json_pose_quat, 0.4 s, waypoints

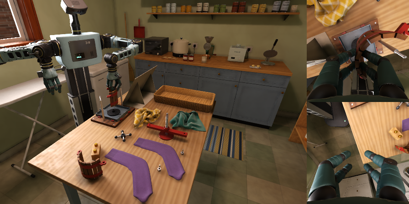R 362 -323 329, 0 0 -100, 100 4 0, 30, tips 19 -23 131, 19 23 131, -19 22 131, -19 -23 131. L 404 43 234, -1 0 -100, -1 -100 0, 2, tips 19 9 130, 19 -9 131, -19 -8 131, -19 11 130. Base. Camera 1394 -565 725, -62 63 -47, 71 70 0
{"right": {"position": [0.362, -0.323, 0.329], "rotation": [0.001, -0.691, -0.723, -0.003], "gripper": 0.030, "thumb": [0.019, -0.023, 0.131], "index": [0.019, 0.023, 0.131], "middle": [-0.019, 0.022, 0.131], "ring": [-0.019, -0.023, 0.131]}, "left": {"position": [0.404, 0.043, 0.234], "rotation": [0.002, -1.000, 0.005, 0.004], "gripper": 0.002, "thumb": [0.019, 0.009, 0.130], "index": [0.019, -0.009, 0.131], "middle": [-0.019, -0.008, 0.131], "ring": [-0.019, 0.011, 0.130]}, "base": [0.000, 0.000, 0.000]}

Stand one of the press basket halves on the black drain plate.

{"right": {"position": [0.362, -0.324, 0.329], "middle": [-0.019, 0.023, 0.131]}, "left": {"position": [0.404, 0.043, 0.235], "rotation": [0.001, -1.000, 0.005, 0.003], "gripper": 0.000, "thumb": [0.020, -0.025, 0.105], "index": [0.019, 0.038, 0.081], "middle": [-0.020, 0.038, 0.081], "ring": [-0.019, -0.036, 0.083]}, "base": [0.002, -0.077, 0.224]}
